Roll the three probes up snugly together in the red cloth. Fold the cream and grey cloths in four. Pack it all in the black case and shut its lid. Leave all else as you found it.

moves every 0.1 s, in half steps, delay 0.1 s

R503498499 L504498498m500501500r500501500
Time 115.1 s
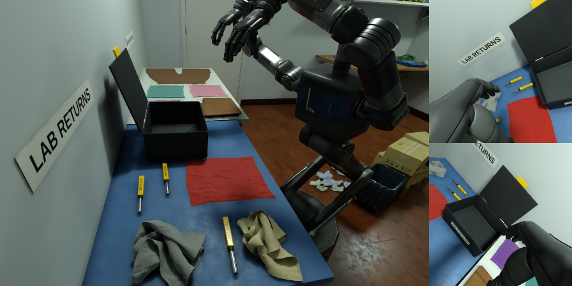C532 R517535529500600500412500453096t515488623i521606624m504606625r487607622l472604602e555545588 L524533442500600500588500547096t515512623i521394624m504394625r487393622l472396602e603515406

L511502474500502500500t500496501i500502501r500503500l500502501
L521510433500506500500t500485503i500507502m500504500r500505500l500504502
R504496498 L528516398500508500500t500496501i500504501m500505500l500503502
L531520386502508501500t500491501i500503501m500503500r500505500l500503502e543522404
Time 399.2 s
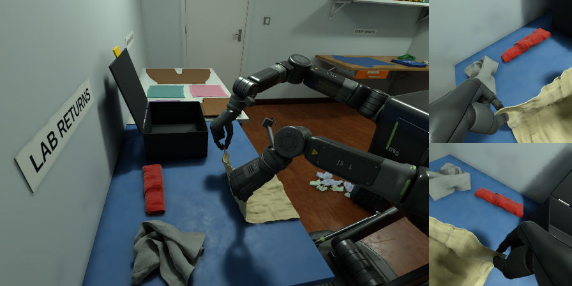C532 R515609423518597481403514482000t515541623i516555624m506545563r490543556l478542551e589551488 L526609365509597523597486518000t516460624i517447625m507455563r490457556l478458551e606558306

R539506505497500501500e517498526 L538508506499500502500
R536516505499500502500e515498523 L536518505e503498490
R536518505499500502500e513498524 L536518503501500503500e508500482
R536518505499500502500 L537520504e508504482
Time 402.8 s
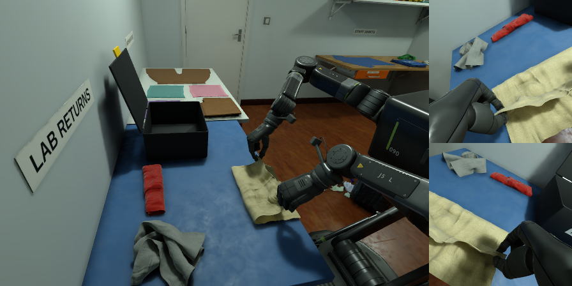C532 R549625428511597478402507482000t515541623i516555624m506545563r490543556l478542551e606556511 L560625370503598522598493518000t516460624i517447625m507455563r490457556l478458551e614559292

R520506502497500524500 L515508502493498524500
R526510504496500530500 L521512503492500530500
R527510502495500532500 L521510503493500531500
R527510502495500532500 L520510502493500531500e492516509
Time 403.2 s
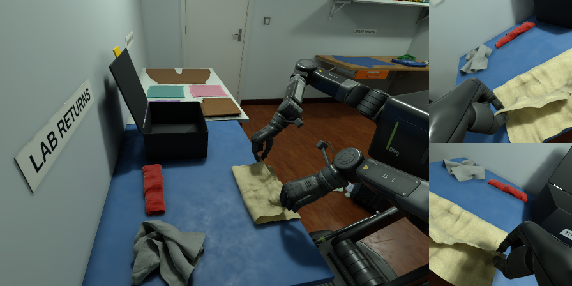C532 R552626429497597476402492482000t515541623i516555624m506545563r490543556l478542551e609560514 L562626371488598518598508519000t516460624i517447625m507455563r490457556l478458551e613561292

R525510501495500532500 L520512502493500531500
R524510503498500531500 L519510504492500530500
R526512504498502531500 L520512505492500530500
R524510503497500533500 L519512504492500530500
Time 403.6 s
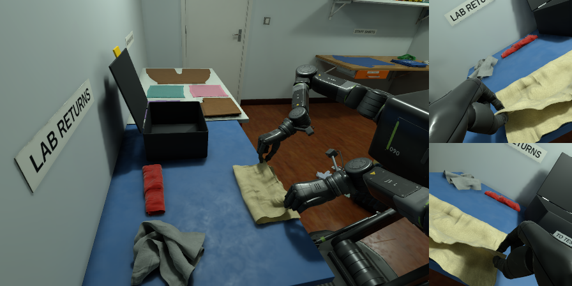C532 R556629429477594474406471482000t515541623i516555624m506545563r490543556l478542551e614567518 L565629371469594513594529518000t515460624i517447625m507455563r490457556l478458551e611565294

R524510503495500532500 L519512504493500531500e483530525
R522510502497500528500 L517510503494498529500e482526527
R518510501497502524500 L515510502495498525500
R514508499497500524500 L512510500494498522500
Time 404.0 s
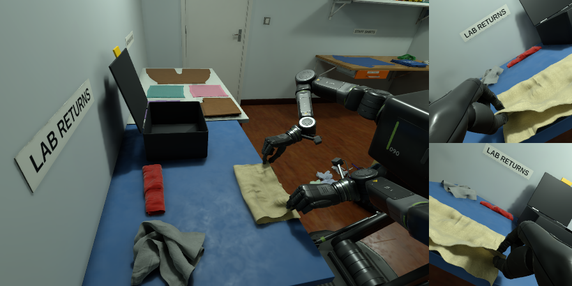C532 R560631430458586472413453484000t515541623i516555624m506545563r490543556l478542551e617574520 L567631372451587508586548516000t515460624i517447625m507455563r490457556l478458551e608570299

R514510499497500524500 L511512502494500522500
R516510500498500522500 L511512502494498522500
R516510500498502522500 L511512502494498522500
R513510501498502522500 L511510502495498520500e493536519
